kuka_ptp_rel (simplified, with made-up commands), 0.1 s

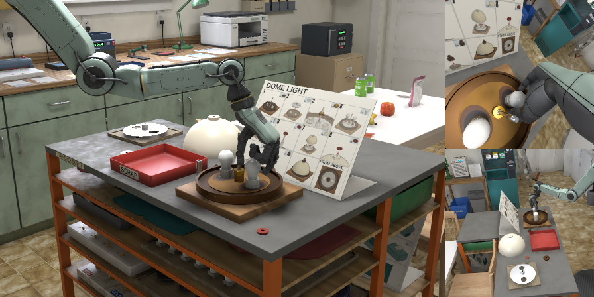R joints 19 28 69 -8 -76 22, 677 -205 110, -20 17 -97, 74 -62 -26, 34, tips 19 20 149, 20 93 150, 8 52 89, -13 48 80. Torso joints 836. Base. Camera 147 -1456 606, 32 90 -31, 94 -34 -1

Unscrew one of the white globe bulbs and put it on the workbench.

GRIP(29.2)
SET_thumb({thumb_x -0.1, thumb_y 3.6, thumb_z 0.0})
SET_index({index_x 0.0, index_y -3.5, index_z 0.0})
